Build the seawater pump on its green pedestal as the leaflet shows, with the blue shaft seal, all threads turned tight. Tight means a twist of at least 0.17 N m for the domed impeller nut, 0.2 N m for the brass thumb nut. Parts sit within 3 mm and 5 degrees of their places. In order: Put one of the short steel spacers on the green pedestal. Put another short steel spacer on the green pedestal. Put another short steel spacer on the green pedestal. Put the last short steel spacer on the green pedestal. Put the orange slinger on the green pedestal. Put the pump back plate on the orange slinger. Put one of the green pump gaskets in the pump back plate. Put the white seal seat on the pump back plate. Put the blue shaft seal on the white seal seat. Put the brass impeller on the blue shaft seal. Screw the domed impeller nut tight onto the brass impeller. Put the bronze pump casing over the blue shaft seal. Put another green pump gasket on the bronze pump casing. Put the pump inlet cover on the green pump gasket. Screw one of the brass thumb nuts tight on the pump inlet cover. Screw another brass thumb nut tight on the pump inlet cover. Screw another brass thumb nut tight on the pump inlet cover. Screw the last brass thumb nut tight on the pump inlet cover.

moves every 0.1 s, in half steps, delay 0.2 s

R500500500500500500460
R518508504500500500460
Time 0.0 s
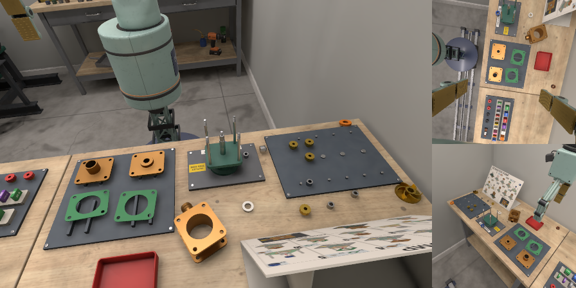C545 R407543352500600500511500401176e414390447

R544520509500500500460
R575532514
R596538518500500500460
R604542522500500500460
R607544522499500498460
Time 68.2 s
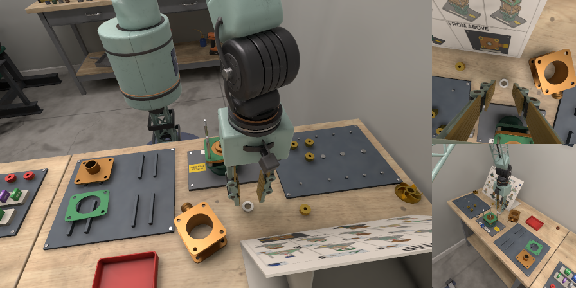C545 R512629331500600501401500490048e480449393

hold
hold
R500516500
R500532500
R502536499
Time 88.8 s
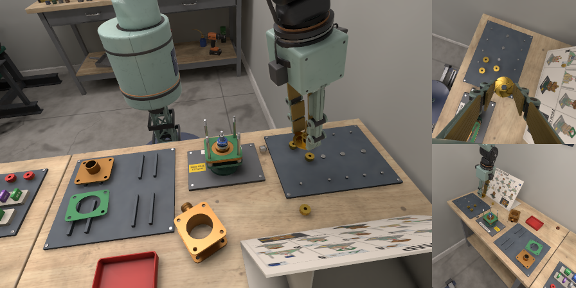C545 R541596355522597504527498404049e480423417

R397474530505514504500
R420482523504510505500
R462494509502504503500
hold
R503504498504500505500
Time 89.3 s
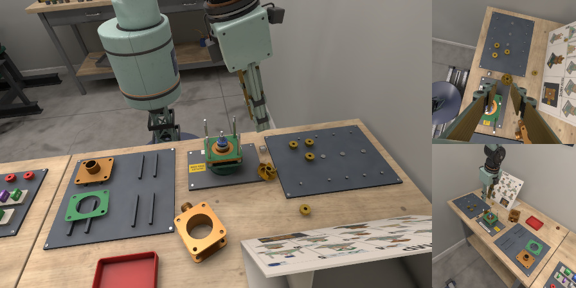C545 R516590362523597502516498401039e465412422

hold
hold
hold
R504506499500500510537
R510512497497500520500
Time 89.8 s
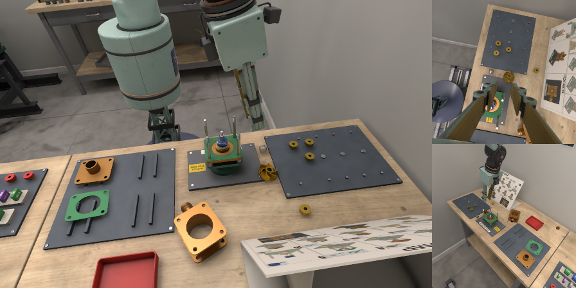C545 R517590362521598503516500401039e467413422

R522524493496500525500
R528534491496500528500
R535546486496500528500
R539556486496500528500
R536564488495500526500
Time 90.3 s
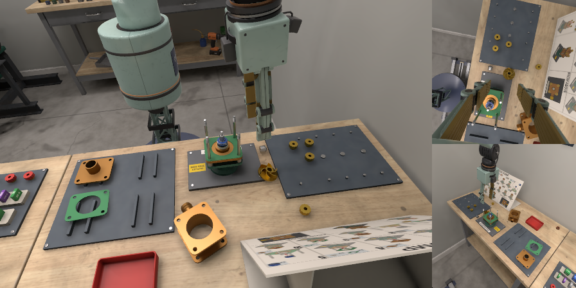C545 R521596360504600502516501401076e480420420

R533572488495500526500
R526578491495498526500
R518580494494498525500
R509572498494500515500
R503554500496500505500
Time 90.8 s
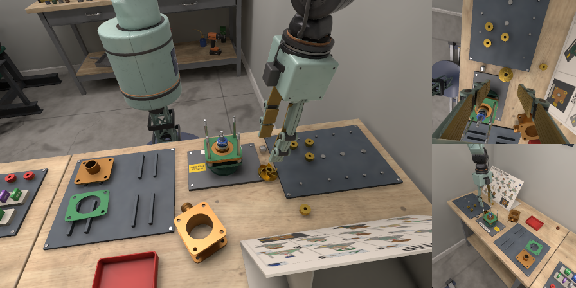C545 R529613357480598500515503401076e502440414

R500532500
hold
hold
R498498501
hold
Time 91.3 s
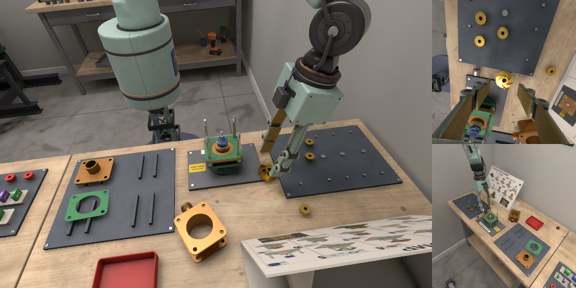C545 R530623357475597498515502401076e506446412

hold
R500524500
R501546502
R501556502
R500546500
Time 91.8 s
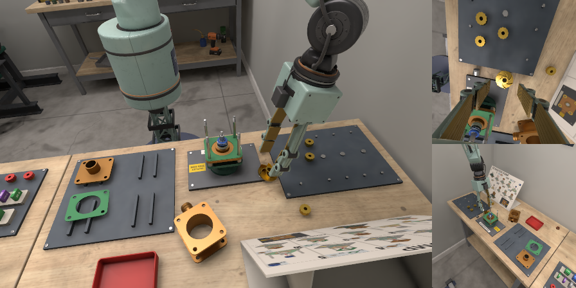C545 R530626357475597498515502401076e507449411

R500532500497500500500
R500520500
R500508503
hold
hold
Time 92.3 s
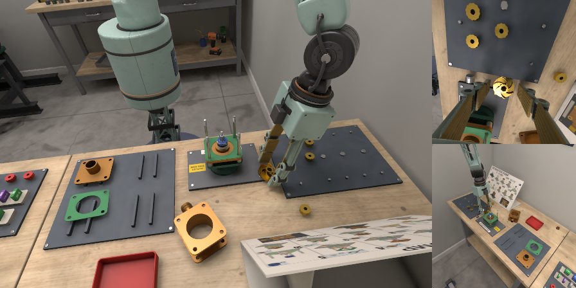C545 R530635357475597497515501401076e510454408

R500500500500500500471
hold
R500500500
hold
hold
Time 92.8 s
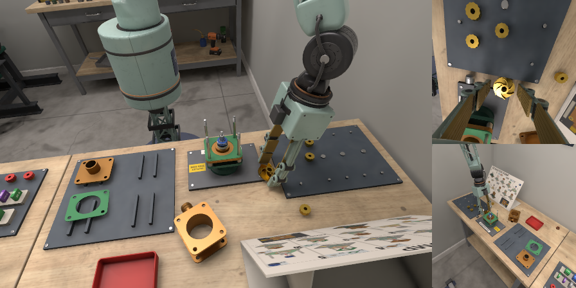C545 R530635357475597497515501401057e509454408

hold
hold
hold
R500468500
R500436500
R498402501498508497500
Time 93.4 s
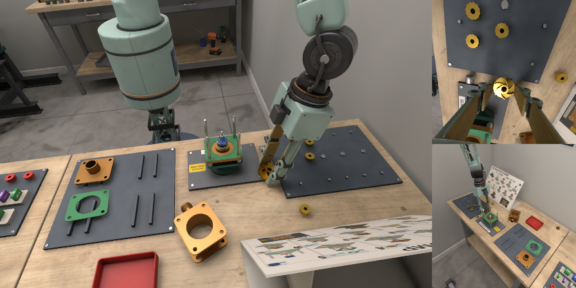C545 R530632357475597497515501401057e509453409

R497392500496520495500
R487386502495536494500
R476388508494550492500
R457398512493560490500
R442410516492566489500
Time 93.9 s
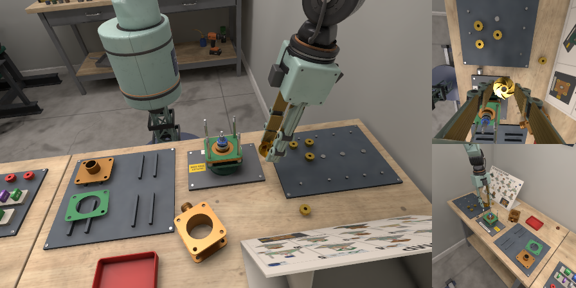C545 R526604359481598497486494401057e497432419

R430432520492568489500
R424450525494568489500
R422470523496568491500
R425484524497570490500
R433500520498570491500
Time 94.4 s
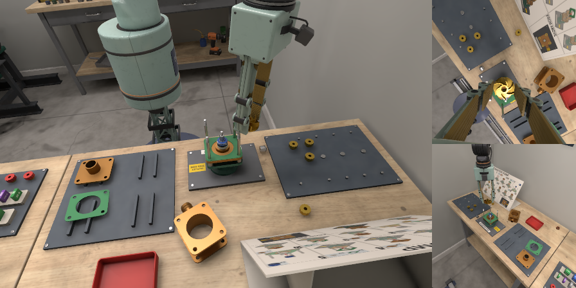C545 R510590364491600498436492424057e477414427

R443510518500568490500
R461522512501562492500
R478528507501552492500
R492536503500530497500
R498542501500512500500
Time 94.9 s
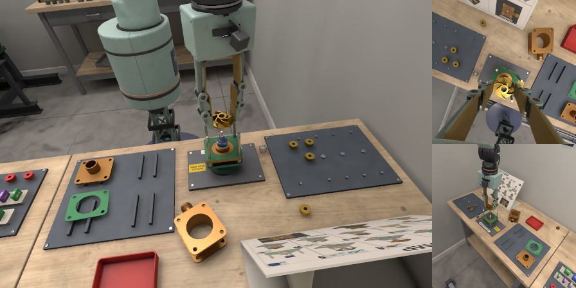C545 R497594367500600500404500472057e467411425

R500530500
R500510500
hold
hold
R502508499
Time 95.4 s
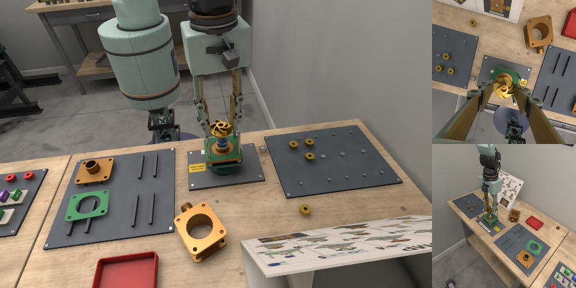C545 R497600368500600499403500477057e468414422

R502516499
R502524499
R500526500
R500524500
R500524500
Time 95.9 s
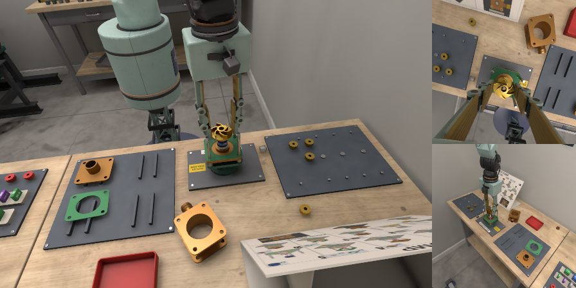C545 R497605367500600500403500477057e470417419

R498520501
R500516500500498500500
R500516500500494500500
R500518500500492500500
R498516501500494500500
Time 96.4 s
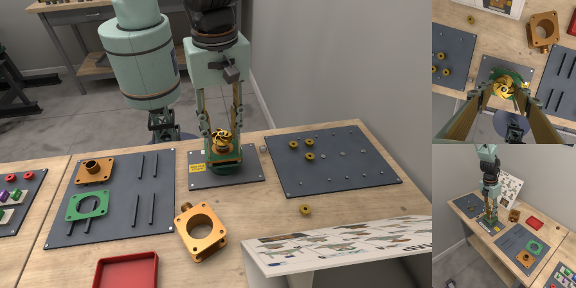C545 R497608367500600500403500475057e471419417

hold
hold
R500504500
R500502500501500502510
hold
hold
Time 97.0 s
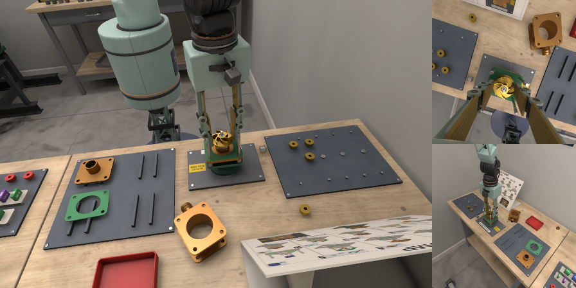C545 R497609367500600499404500473057e471419416

hold
R500494500
R500470500
R500446500
R498430501
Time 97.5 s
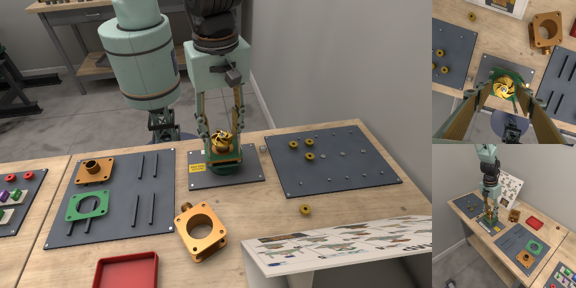C545 R497607367500600500404500473067e471418417

R500432500500496500500
R504448502502482506500
R510468503502468513469
R522486506502458519500
R531492512502452519500
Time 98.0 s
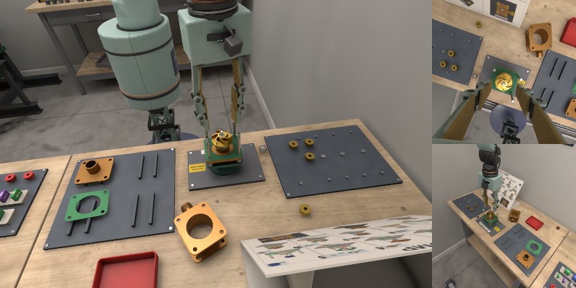C545 R498592368496600500408496462067e468410427

R542498516503450520500
R549506518504452522500
R557514522506452521500
R561520524508452521500
R562528523510452520500
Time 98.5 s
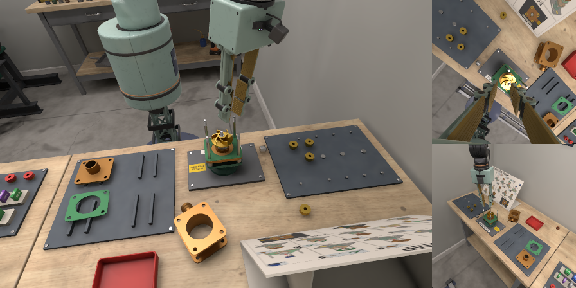C545 R509592372479598497435484426036e483414430

R564536522512452519500
R560544523513454520500
R556552521514454519500
R550564517516454521500
R541570514517454520500
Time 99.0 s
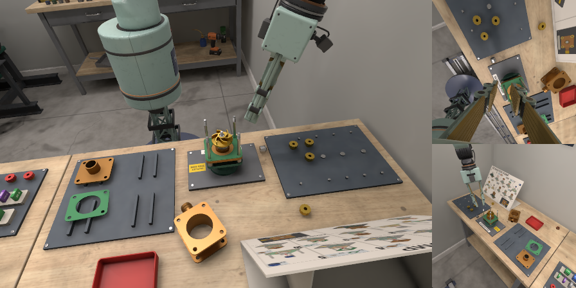C545 R523600377464593496471484406036e506429431

R531582512519456518500
R519586508519460518500
R508576504511474512500
R501558502
R497530500499498498500
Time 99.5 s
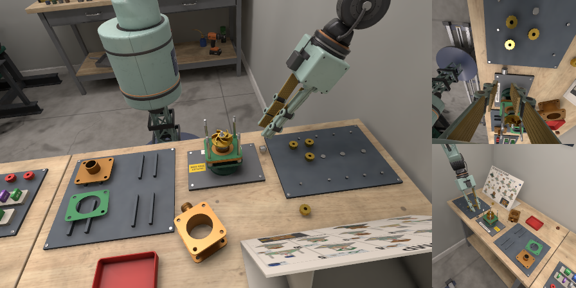C545 R532622381448585494512500401036e525451427

hold
hold
hold
R502522499500498497500
R503540500
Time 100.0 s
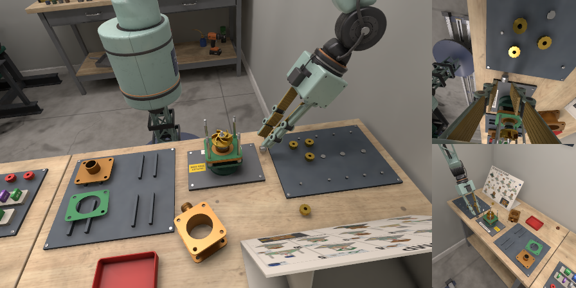C545 R531626381449585493513500401036e526453426

R500546500
R500534500
R500522500
R502516499
hold
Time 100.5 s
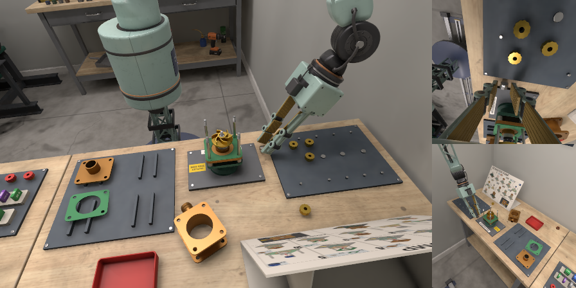C545 R531635381449586493513500401036e529460424

R500502500
R500500500500500500477
hold
R500500500
hold
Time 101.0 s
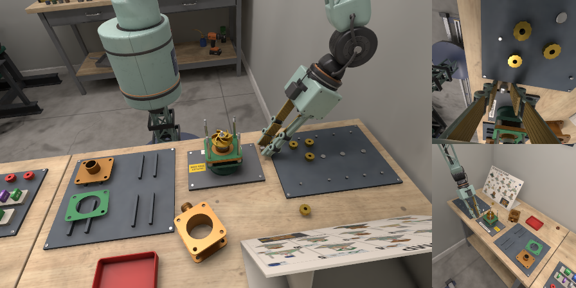C545 R532636381449586493513500401031e530461424

hold
hold
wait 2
R500480500
R500462500502498499500
R500462500507496492500
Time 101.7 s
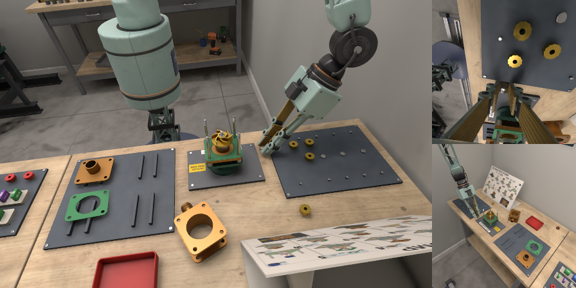C545 R532635381449586493514500401023e529460424

R500478500513494488500
R500488497520492483500
R502490496523492480500
R504492495522490479500
R504492492522490479500
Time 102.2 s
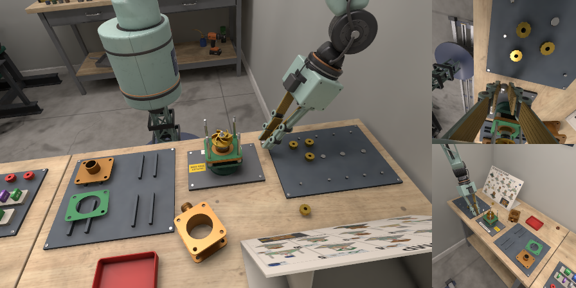C545 R532628380459591500521509403023e521451422

R504492492520490477500
R504494489519490476500
R507494490519490476500
R509494488519490476500
R506496488519490476500
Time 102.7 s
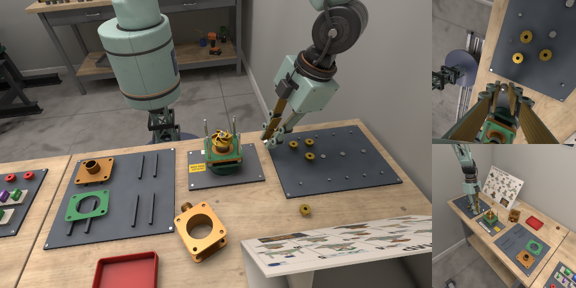C545 R533626378476596513533521408023e510446415

R505498486518490474500
R506500485516488475500
R508500487516488475500
R508500487516490475500
R506500485515490474500
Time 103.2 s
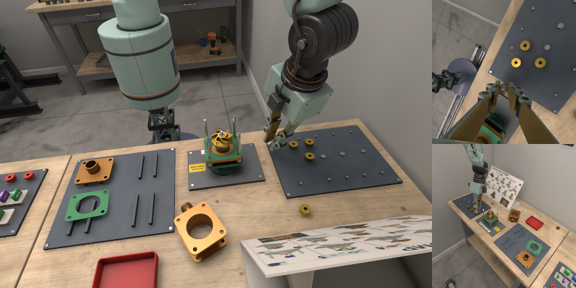C545 R535626375494596527548526416023e500447406

R506502485514490472500
R506504488514490472500
R506504488514490472500
R508506487514490472500
R506506488514492472500
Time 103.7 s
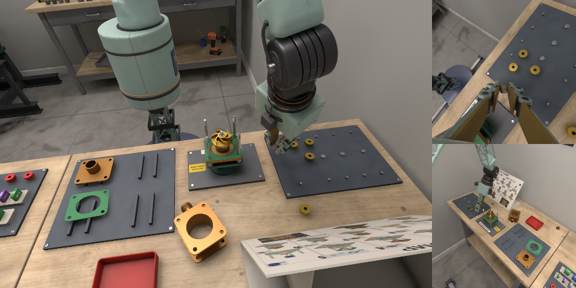C545 R537626372512591539562524425023e491452397

R506508491514492472500
R506506491513492470500
R506508491511492472500
R504510492510492470500
R502510493510492470500
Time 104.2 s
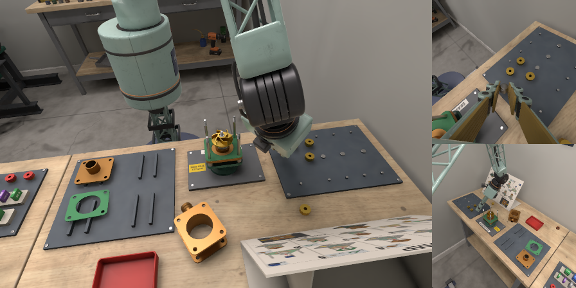C545 R539628369529582550573515433023e484462386

R502512496510492470500
R502512496511494472500
R502516499508496477500
R500518500505498484500
R498518501503500490500
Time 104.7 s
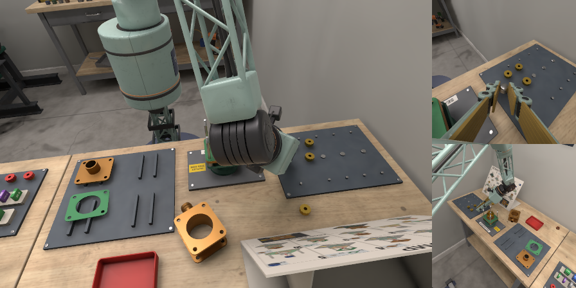C545 R539630367542569558579503439023e478474377

R500514500
R500508500500500500500
hold
R500500500
hold
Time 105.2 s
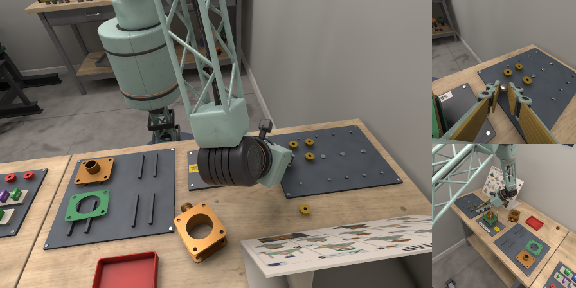C545 R540634367546566560580499439023e477478375

hold
hold
R498500501500500500510
hold
hold
hold
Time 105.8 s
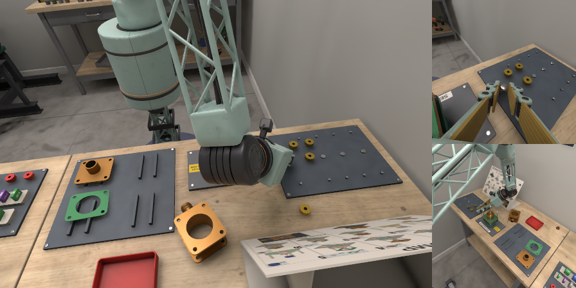C545 R539634368546566560580499439033e477478375

hold
hold
R500474500
R500450500
R500446500492496503500
R500466500486494505509
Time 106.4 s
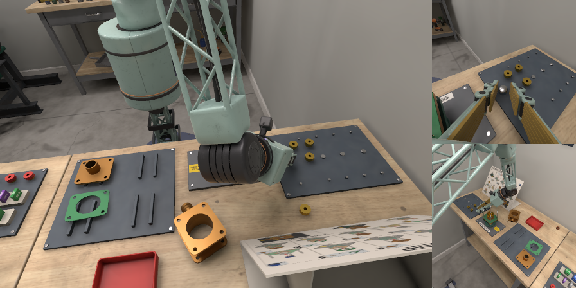C545 R539629368546566560579499439033e476474377

R501478502480492507500
R501482502476492508500
R502484503474490512500
R505486504472490513500
R505488504472488513500
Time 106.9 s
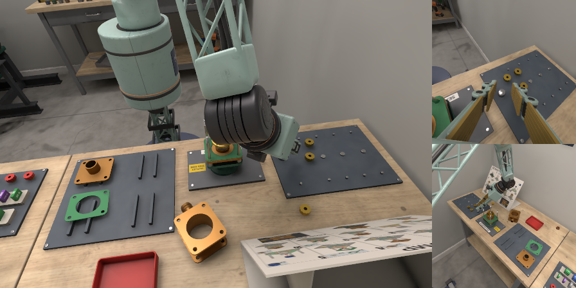C545 R540622368539578549583494445042e479458386

R504492505472488513500
R504496505474488515500
R505496506475488514500
R505498506475488514500
R505500506475488516500
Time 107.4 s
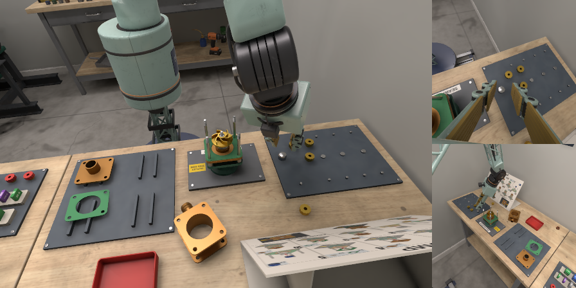C545 R541620369524592531590491457042e486446399

R505504506475488516500
R504506505475488516500
R501510504475488516500
R502512503476488518500
R502516503476488518500
